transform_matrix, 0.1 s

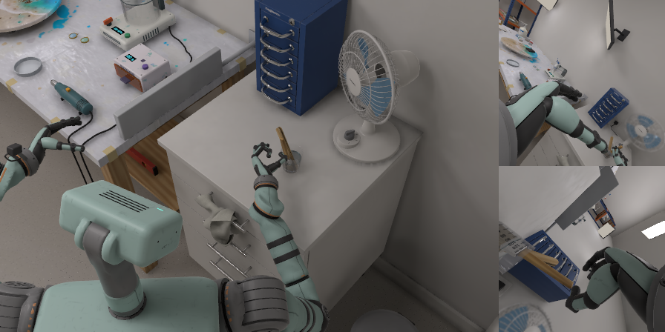R 579 -302 1052, 77 -63 12, 63 78 7, 21, tips 14 16 90, 14 63 91, 5 37 62. L 437 157 1283, 27 -95 -14, -96 -28 6, 81, tips 13 10 103, 18 -89 104, 3 -89 105. Camera -410 -234 2151, 64 0 -76, -3 -100 -3
right matrix: 0.140 0.626 0.767 0.579 -0.021 0.776 -0.630 -0.302 -0.990 0.072 0.122 1.052; gripper: 0.021; thumb: 0.014 0.016 0.090; index: 0.014 0.063 0.091; middle: 0.005 0.037 0.062
left matrix: 0.097 -0.958 0.268 0.437 -0.118 -0.279 -0.953 0.157 0.988 0.061 -0.140 1.283; gripper: 0.081; thumb: 0.013 0.010 0.103; index: 0.018 -0.089 0.104; middle: 0.003 -0.089 0.105

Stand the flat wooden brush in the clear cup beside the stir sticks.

right matrix: 0.142 0.626 0.767 0.550 -0.021 0.776 -0.630 -0.285 -0.990 0.074 0.124 1.076; thumb: 0.015 0.015 0.091
left matrix: 0.097 -0.958 0.269 0.437 -0.117 -0.279 -0.953 0.157 0.988 0.061 -0.140 1.283
